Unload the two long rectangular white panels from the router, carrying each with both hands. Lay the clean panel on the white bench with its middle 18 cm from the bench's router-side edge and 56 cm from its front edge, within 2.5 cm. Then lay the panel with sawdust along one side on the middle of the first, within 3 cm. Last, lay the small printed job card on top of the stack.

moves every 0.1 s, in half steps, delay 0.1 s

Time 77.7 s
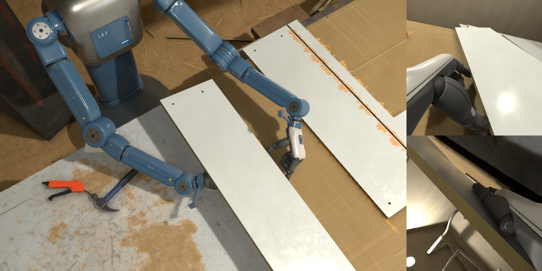C563 R527895408562422507578562499042t580647605i538704637m506718645r475705638l443674621e371900464 L559926427435564459446500584093t523511676i521356677m509438606r486443594l470445585e508899559

Rl501499501 Lt502499500i502505502
Rt502498501 Lt501500500i502506502
Rt504498501 L489490501
Rm499494507
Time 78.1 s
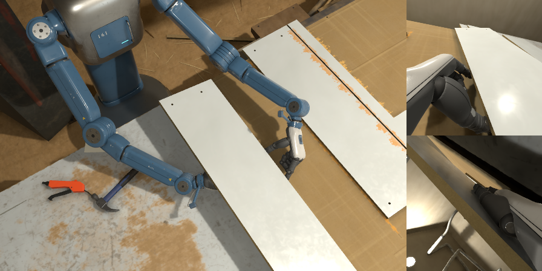C563 R527895409562422507578562499042t578647605i539704637m507718645r475706638l444674621e371900464 L559926427435564459446500584090t524510676i522360678m509438606r486443594l470445585e508899559

Rt505498501i499497504
Rl500501500 Lt501500500
Ri498497504r499495506
Rt499500501m499493507 Lt501500499
R505448511i499498503l500501498 Li503503501
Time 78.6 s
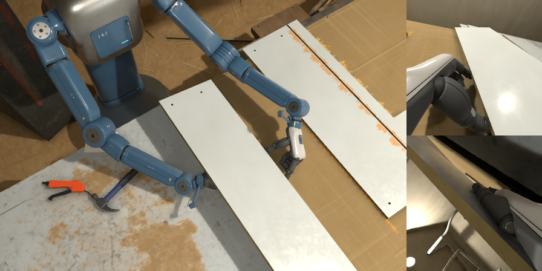C563 R527895409562422507578562499043t582646605i538704637m506718645r475706638l443675621e370900464 L560926427435564459446499584090t523511676i521361679m509438606r486443594l470445585e508899559

Ri499498502r500495505l500499500
Rt498500501i499496504r500494506
Ri500497502r500495505 Lt502501500
Rt498500501i500498501m500494507 Lt503501500
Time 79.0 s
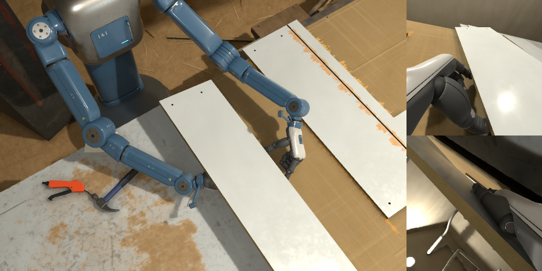C563 R527895409562422507578562499042t580647606i537703639m505717646r474705639l444673623e370900464 L560925427435564459446499584089t523510675i522361679m509438606r486443594l470445585e508899559

Rt498501501i500498500l499502497
Rt497501501m500495506
Rt498500501i501498500r501497504l500502496
Ri501497501l500502495
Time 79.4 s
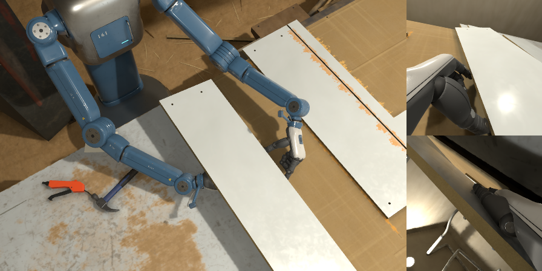C563 R527895409562422507578562499041t578648606i537703637m505718645r474705639l443673623e370900464 L560926427435564459446499584090t523511675i522361679m509438606r486443594l470445585e508899559

Ri501496503m501494506r501496504l499503494 Li503503501
Ri500497502m501494506r501496504l499504493
Ri500498503m500494507r500496504l500500501 Lt502500500
Rt500499501i499497504
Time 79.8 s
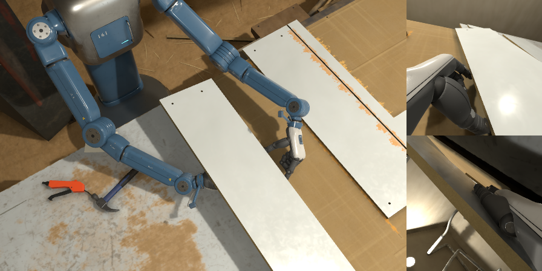C563 R527895409562422507578562499041t576648605i539703636m506718644r475706638l443677616e370900464 L559926427435564459446499584090t524511675i522362679m509438606r486443594l470445585e508899559

Ri499498503m500493508
Rt500500501i499496505m500494507r500495506
Rt500500501l500499501 Li502503501
R503448510i499496506 L487490500
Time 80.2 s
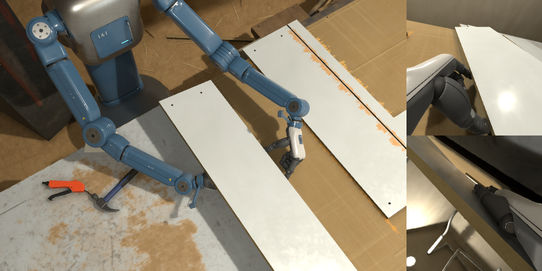C563 R527895408562422507579562499041t576648606i538703637m506719644r475707637l443675620e371900464 L560926427435564459446500584090t523511675i522362679m509438606r486443594l470445585e508899559

R500448509t502498501i500497505m501493507r500494506l500499501 L481490498
R482448504t503498501i500496505 L465490492i502502501
R458448496i500497504m501494506r500494506l500499501 L439490485
R428448483t501499501m500493507 L413490475
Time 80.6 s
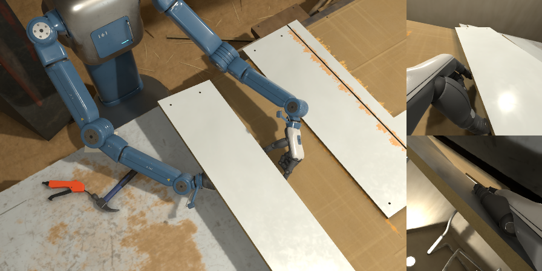C563 R524895408562422507578562499042t577648606i538704637m507718644r476706638l443675620e368900463 L557926426435564459446499584090t524511675i522362679m509438606r486443594l470445585e507900560

R407448476r499494507l500499502 L391490466i502502500e464530490
R403450473 L385492464i502501500
R411454476t500500501 L394496469i502499500
R424458481m499493508l500497502 L408500475i502501501
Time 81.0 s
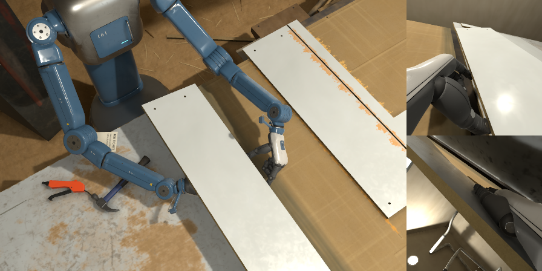C563 R503895401563422506578563499042t577648606i538704637m507718644r476706638l443675621e346905457 L535925419436565459446500584090t524511675i522362679m509438606r486443594l470445585e498910561

R433462485t500499501l501496503 L415506476i502501500
R443466487t501499501l500498501e487498495 L425508478i502500500
R458470491e503496496 L439510485
R477468498496496487500l499501499 L460508490500504496500
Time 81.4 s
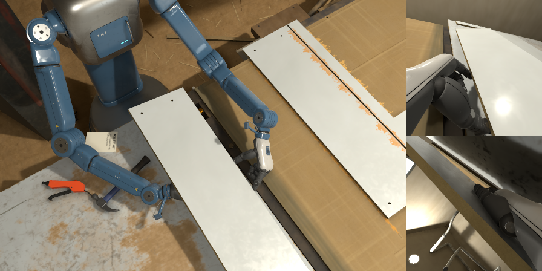C563 R490897397563422506578563499041t577648605i538704637m507718645r475705639l444673622e335906455 L523928415436564459446499584090t524511675i522361679m509438606r486443594l470445585e492916561

R496466506495496489500r499495506 L479508497506504488500i502501500
R509464509t502498501 L492506502510502484500
R512464512496496491500 L498504505511502481500i502502501
R512466512494496492500i499496504r499495505 L502504508511502481500i502505502
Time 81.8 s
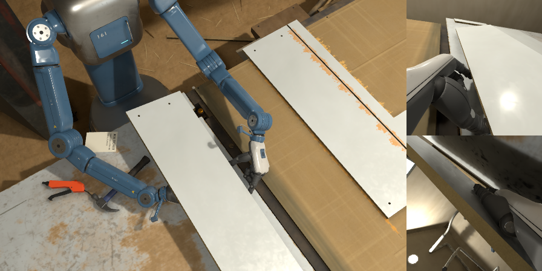C563 R489900396563423507577563498041t577648605i538704637m507718645r475706639l443674621e334906455 L521931414440571462446499584090t524511675i522361678m509438606r486443594l470445585e492916561

R510468511t500499501r499496504 L503504507511502481500
R511468508494498492500t502499501r499495505 L503500507511502481500i501501500
R511468508495498494500t501499501m499493508l501500501 L504498509508502485500
R511472508494498496500t500500501r500494506 L509496509506502488500i500497499
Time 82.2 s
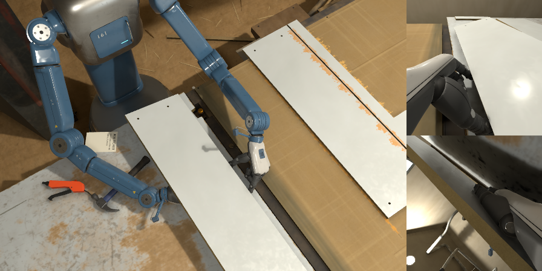C563 R490903397565424509576565498042t577648606i537704637m505718644r474706638l443675620e335906456 L523934416450581469447500585089t524511675i523364679m509438606r486443594l470445585e495914561

R511476508494498496500 L512498512i501499500
R511480508492498497500t499500500r501494507 L514498511503500496500i500500501
R510482506492500497500t499500500i501496504m501492508r502494507l500499501 L512498512501500497500
R509484505495500498500m502492509r502493508l500498502 L511498510501500497500i499499499
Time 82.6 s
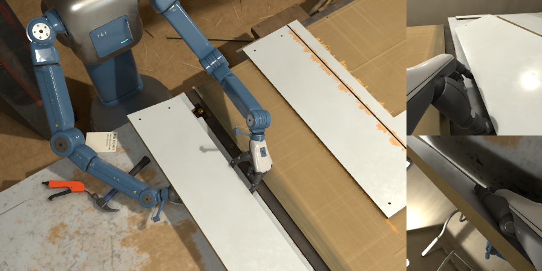C563 R491905399567426512574567496041t574649606i537704637m505719644r473707637l444676620e336906456 L526934418452583470447500585090t525511675i523362679m509438606r486443594l470445585e496913561

R509486505495498498500t498501500m502491509l500499501 L511500510501500497500i500498499
R510484506495498498500i501496505r502492508l500498502 L507498505501500497500i500496498
R509478505495498498500i501496505m501491509r502492508l500498503 Li500497499
R506474504495500498500t502499500l500498502 L497496499502500499500i500499500
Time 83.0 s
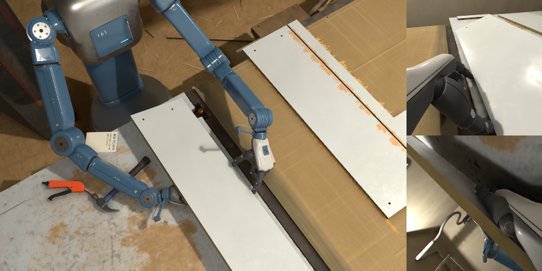C563 R492908399569429513572569494038t572650605i538702639m506716646r475705639l444674621e337905455 L529935420453583471447500585091t524511675i522360678m509438606r486443594l470445585e497912562

R501470502492498502500t503499500m501493507r501494507l499500500 Li500503501
R489466496491498504500i501499502m501494506r501496505l500501499 Li500503501
R473462484490498507500i500500501r501496504 L495494504i500495499
R461462479489500510500t502499500r500498502 Li500492498
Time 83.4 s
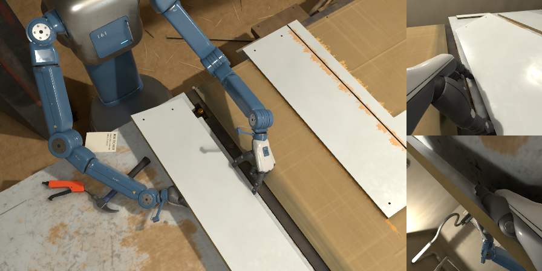C563 R490908398571431515570571493036t573650605i539701641m506713649r476702643l443675621e334904454 L529935419453584471447500585090t524511675i522362679m509438606r486443594l470445585e498912562

R451466472488500512500t503498501i499502497m501497504r500500501 Li500492498
R449474471488498512500i500504495m501498502l500500499
R449478471489498514500t501499500i500503496m500501500r499503496 Lt500501500
R455482475487498515500t499500500i500501499m500504496r499503495l500500499e467450469 Lt498503501
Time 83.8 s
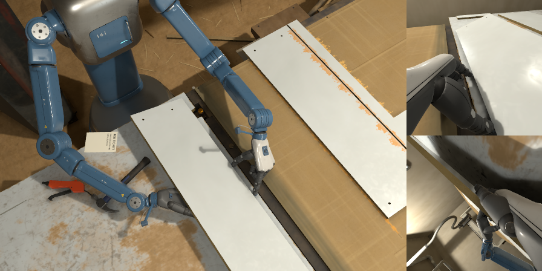C563 R480905392575436518566574490037t574649605i538704637m507711652r476702644l444674621e325899449 L529935420454584471447500585095t525511675i522352676m509438606r486443594l470445585e497912562

R463478478485500516500m499506494r499504495e474448468 Lt497504501
R473478486485498516500t500499503m499505495l500500501e483450473 Lt497503500
R481478493485498514500t500499504i500499500m499503496e491454476
R485478496485496514500i500499501e496458478 L499496503
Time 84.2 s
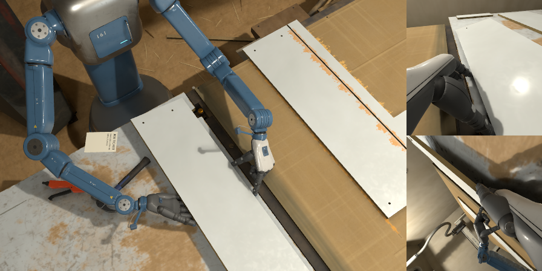C563 R473904387581446521558580486041t572650604i538707634m506718645r475706638l443675620e316890444 L529935419454584471447500585100t521516675i522352676m509438606r486443594l470445585e497912562

R486478493487498515500t504498501i500497503l499501499e497458479
R486482493490500516500t505498501e496454478
R488482493492500515500t505498500i501496505
R488482493493500512500t504499500 L498496505
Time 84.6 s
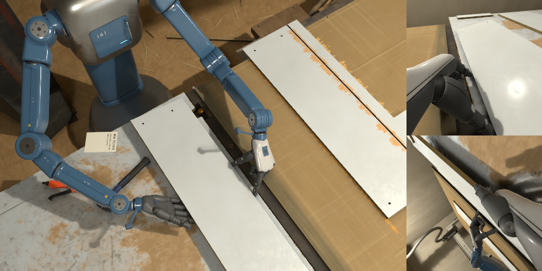C563 R469903385586455526550584479042t576649606i537707634m506718644r475706638l442678616e311882440 L529935419454584471447500585100t522516675i522352676m509438606r486443594l470445585e497912562

R485484492495500509500i502495506l501498503
R484486494495500504500i502493508l501497504 L500496504
R482488491497500504500i502492509m500500501l501496504
R482490491496500502500i503492510
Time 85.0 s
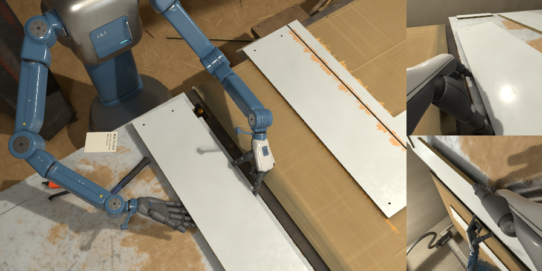C563 R465903382589462527544586476044t579648605i538708632m506719643r475706638l442678617e308876438 L529935420454584471447500585100t521516675i521352676m509438606r486443594l470445585e497912562

R483494493498498501500i500495506m501498502l501496504
R476496487498500501500i499501499m501499501r501499501l502495505
R466494479i499503497m501498502
R460494477500500500500m501497504l501497503
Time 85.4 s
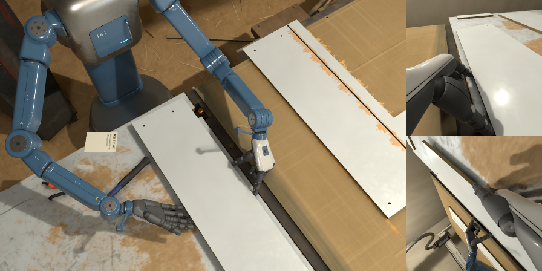C563 R460902379589464528543587474042t579648605i538702639m506720642r475707636l444673621e304874437 L529935420454584471447500585100t521516675i522352676m509438606r486443594l470445585e497912562

R464496480r501498503l500500501
R474500488m500499501r500500501
Rm500500499l499501499
Rm500501499l499502499
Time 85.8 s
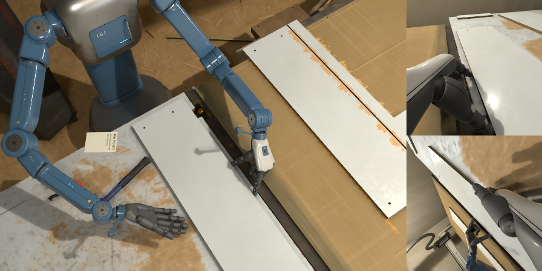C563 R455902376589464528543587475041t579648605i538704638m506717646r475706638l444673622e302873438 L529935420454584471447500585100t521516675i522352676m509438606r486443594l470445585e497912562

Rr499501498
Rr499502497
Rr500500499
Rr500499501
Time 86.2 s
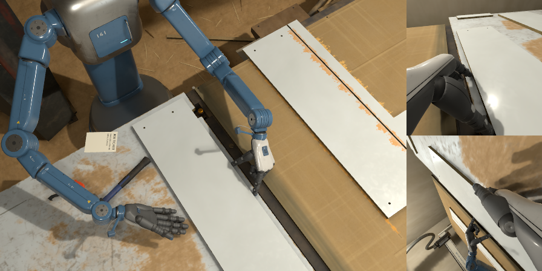C563 R454902376589464528543587475042t579648605i538704638m506718645r475707637l443675621e302873438 L529935420454584471447500585100t521516675i522352676m509438606r486443594l470445585e497912562

R501498502 L502496504
hold
L502496504
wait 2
R500492504 L499492503
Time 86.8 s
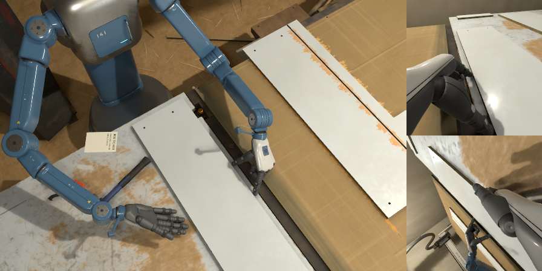C563 R455902375589464528543587475042t579648605i538704638m506718645r475706638l443675621e302874438 L529935420454584471447500585100t521516675i522352676m509438606r486443594l470445585e497912562

R500478504e513480498 L499480503e500476491
R499460503e513462498 L501462502e500458491
R498446501e513452498 L501446502e500446491
R499448503e513456498 L500446504e502448490
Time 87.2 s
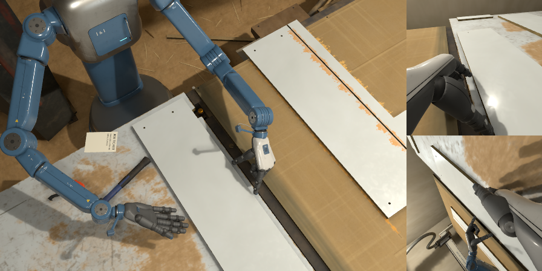C563 R455897375589464528543587475042t579648605i538704638m506718645r475706638l443675621e302869437 L529930420454584471447500585100t521516675i522352676m509438606r486443594l470445585e498908562

R501454502e515460499 L499454503e500452491
R501468502e516470501 L499468503e498458492
hold
R499496503
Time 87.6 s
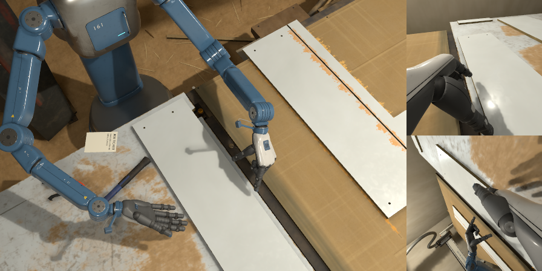C563 R455889376589464528543587475042t579648605i538704638m506718645r475706638l443675621e302860437 L529922420454584471447500585100t521516675i522352676m509438606r486443594l470445585e498899562

hold
hold
hold
R503480505 L525488519t500496501i500501500
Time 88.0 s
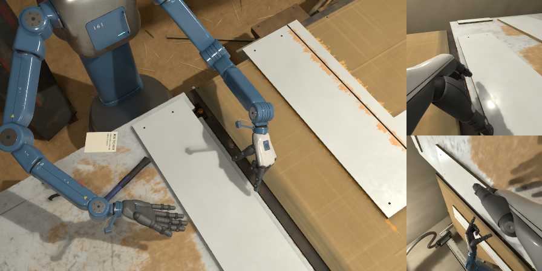C563 R455890375589464528543587475042t579648605i538704638m506718645r475706638l443675621e302860437 L529922420454584471447500585100t521516675i522352676m509438606r486443594l470445585e498899562

R509468509 L549482537501500497500t500493501i500504501
R520466519 L573478556505500491500t500490501i500507501
R531478532 L576482566508500485500t500489501i500509501
R539488539500498500500 L584486573513500481500t500490501i500510501
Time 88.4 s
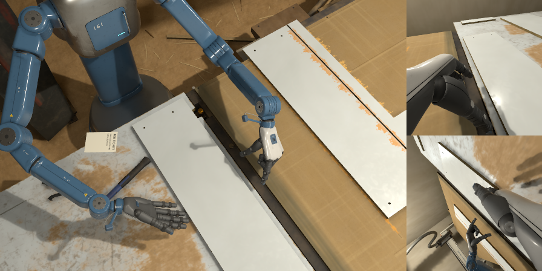C563 R458885378589464528543587475042t579648605i538704638m506718645r475706638l443675621e302858437 L541919429459587474447500585086t521506676i522360678m509438606r486443594l470445585e504897568

R542492542502498499500 L585490575514500478500i500510500
R546496545503498501500 L585490577514500478500i500510500
R547496546503498501500 L586490579514500478500t500499498i500510500
R549496547 L586490579514502478500t500496499i500510500
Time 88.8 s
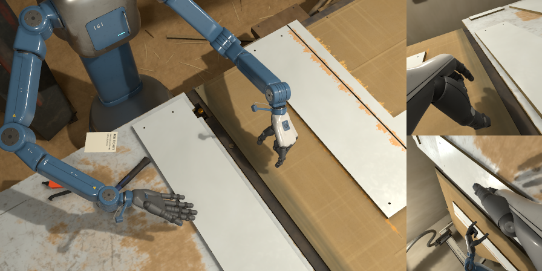C563 R467884387589464529543587477042t579648605i538704638m506718645r475706638l443675621e306858436 L560918445473595482447501585072t521499677i522373678m509438606r486443594l470445585e512893577

R548496546500498500500 L585492577515502480500t500492500i500511500
R546498545500498500500 L584492578515500480500t500490500i500511499
R546498545503498501500e540498496 L584490578516500477500t500489500i500511493
R546498545503498501500e542496495 L584490578516500477500t500490500i500510487
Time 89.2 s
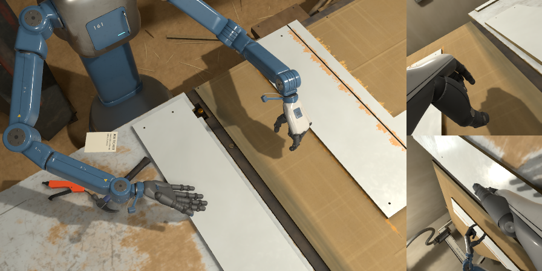C563 R476884395588464530544587477042t579648605i538704638m506718645r475706638l443675621e310859436 L576918459485598490447500585057t522490677i522386677m509438606r486443594l470445585e517889583

R547496546e543498497 L583490576514500478500t500491498i501509482
R547498548501498502500 L584492578514500478500t500491492i500503491
R546498545503498501500 L584492578514500478500t500490484i501503492
R546498545 L584492578513500476500t501492484
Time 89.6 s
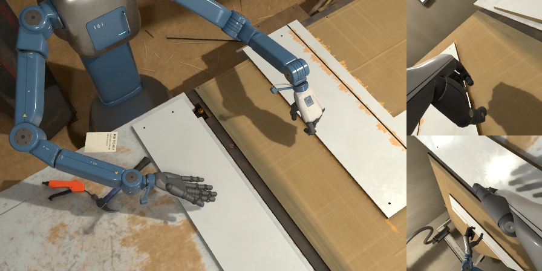C563 R486884404588464531543588479042t579648605i538704638m506718645r475706638l443675621e316858435 L594917475501600500447500585038t522477672i522397660m509438606r486443594l470445585e523884592

R546500545502498499500 L583492576513500476500
R546496545500498500500 L583492576516500477500t500496496i500501499
R546498545501498502500 L583492576516500477500t500494500i501505498m500500497r500499497l500499498
R546498545503498501500 L583494576514500478500t501498496i500499500m499500500r500499500l500499500
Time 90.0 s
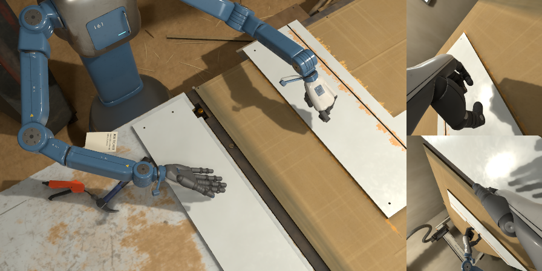C563 R496884413588463532544588480042t579648605i538704638m506718645r475706638l443675621e324858436 L613916491516598510447500585029t522469658i523399656m509438606r486443594l470445585e527880600

R545498547 L581494577513500476500t501501497i500498501r500500501l500500501
R544496546502498499500 L583494576513500476500t500502497
R542496542 L582494578513500476500t500501499
R541500540501498502500 L581494577513500476500
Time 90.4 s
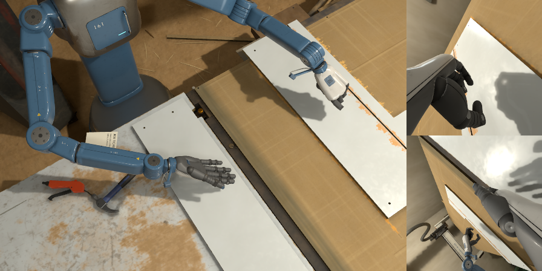C563 R507884423587463533544588483042t579648605i538704638m506718645r475706638l443675621e334859437 L633915509533592520447500585029t523468655i523398657m508438605r486443594l470445585e531875608

R540502537501498502500e552496506 L581494577515500475500
R539504535e551502509 L574500567513500476500
R535508532e547506511 L567508557512500479500
R532510529e544510512 L557520540508500485500
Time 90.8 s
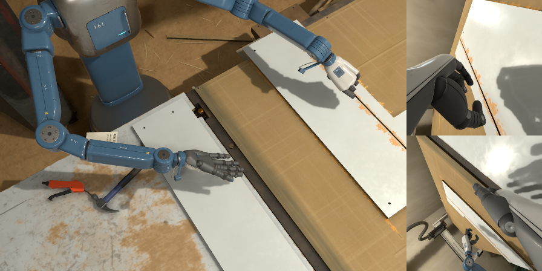C563 R515885429587463534544588483042t579648605i538704638m506718645r475706638l443675621e340858437 L648915522545585528447500585029t523468655i523398657m508438606r486443594l470445585e532873612

R527512525e539510512 L549526528505500491500
R523514520 L538534515
R521516516 L529540506
R521516516 L523546498
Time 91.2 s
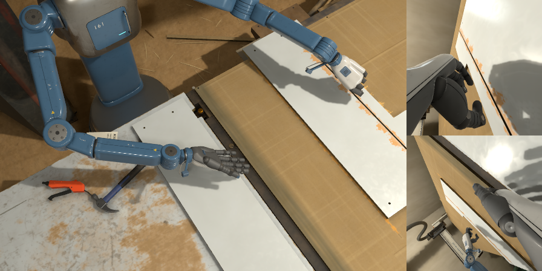C563 R521889434587463533544588483042t579648605i538704638m506718645r475706638l443675621e346860439 L659922528548582531447499585029t523468655i523398657m508438606r486443594l470445585e533872610

R519516516 L521542499
R511508508 L512528497
hold
hold
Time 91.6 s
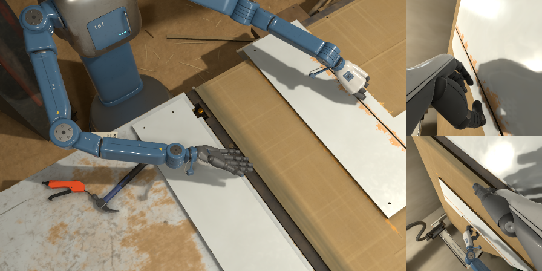C563 R525892436587463533544588483042t579648605i538704638m506718645r475706638l443675621e350863441 L664929527549582531447499585029t523468655i523398657m508438606r486443594l470445585e532872603

R495496503
hold
hold
hold
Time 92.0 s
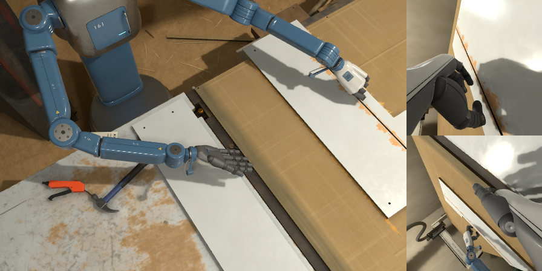C563 R524892436587463533544588483042t579648605i538704638m506718645r475706638l443675621e350862441 L663929527549582531447500585029t523468655i523398657m508438606r486443594l470445585e532872603

R496496500 L495496498
L493496499
hold
hold
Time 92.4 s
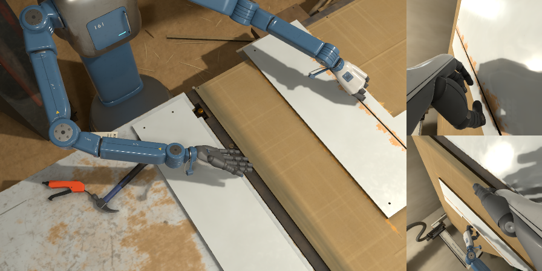C563 R524892436587463533544588483042t579648605i538704638m506718645r475706638l443675621e350862441 L663929527549582531447500585029t523468655i523398657m508438606r486443594l470445585e532872603

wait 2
L498496501
R496498500 L499498503
L499500503
L500502504
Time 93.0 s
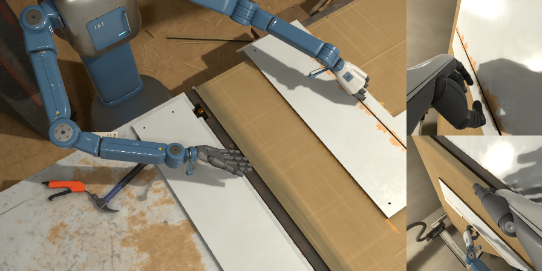C563 R524892436587463533544588483042t579648605i538704638m506718645r475706638l443675621e350862441 L663930527549582531447500585029t523468655i523398657m508438606r486443594l470445585e532872602

L499504503
L497506504
L495508503
L495508503
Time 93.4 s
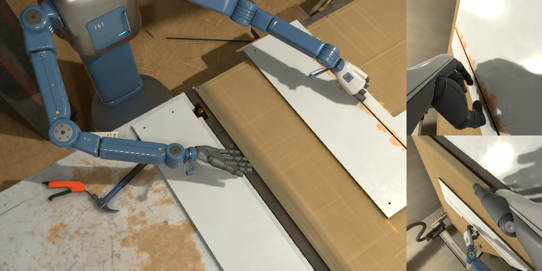C563 R524892436587463533544588483042t579648605i538704638m506718645r475706638l443675621e350862441 L664931527549582531447500585029t523468655i523398657m508438606r486443594l470445585e532872602

L496508502
L496510502
L496494502
hold
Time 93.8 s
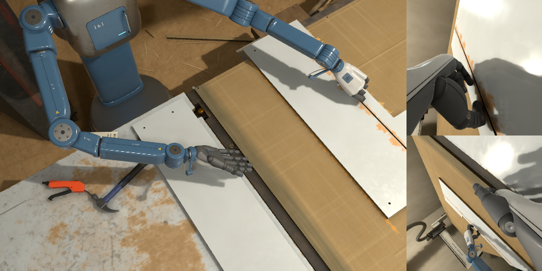C563 R524891436587463533544588483042t579648605i538704638m506718645r475706638l443675621e350862441 L664932527549582530447500585029t523468654i523399656m508438606r486443594l470445585e532872601

L496496502
hold
hold
hold
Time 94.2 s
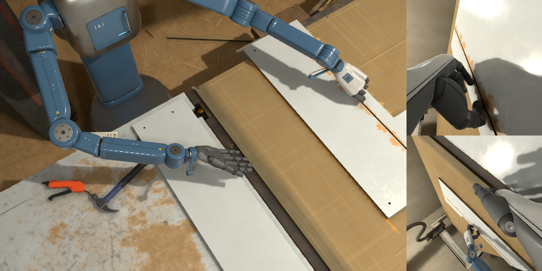C563 R524892436587463533544588483042t579648605i538704638m506718645r475706638l443675621e350862441 L664932527549582530447500585029t523468655i523398657m508438606r486443594l470445585e532872602

L494498501
L491500500i500501500
L488502497
L484502494
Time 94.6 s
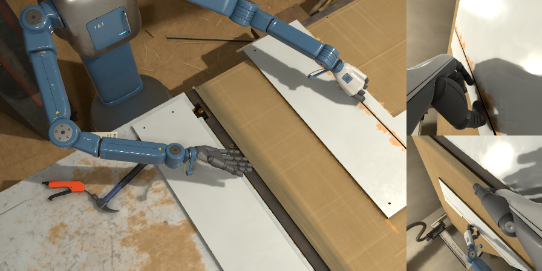C563 R524892436587463533544588483042t579648605i538704638m506718645r475706638l443675621e350862441 L663932527549582530447500585029t523468655i523398656m508438606r486443594l470445585e532873602

L480502492
L480504492
L483502493
L480500492
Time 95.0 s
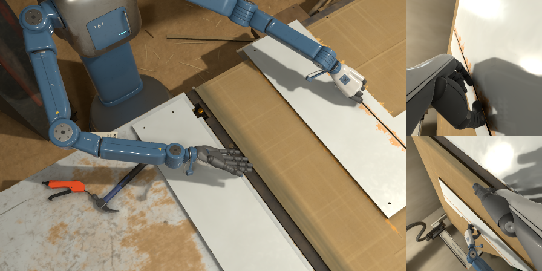C563 R524892436587463533544588483042t579648605i538704638m506718645r475706638l443675621e350863441 L661933526549582530447500585029t522468655i523399656m508438606r486443594l470445585e531874603

L477500489
L473502484i500499500
L463502478t504500499
R496496500 L453502471t505500499
